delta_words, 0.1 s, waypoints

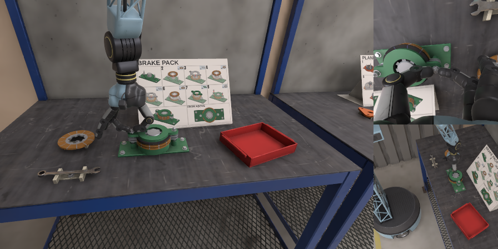R -177 370 605, 0 100 -1, -100 0 -4, 8, tips 0 -17 157, 30 104 172, 0 15 160, -30 104 172. Base. Camera 447, 2 49 87, 100 -4 0

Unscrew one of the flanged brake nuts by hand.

R near 1 ccw 41 close 8t500505498i500491504m500491496r500495503 B500500500
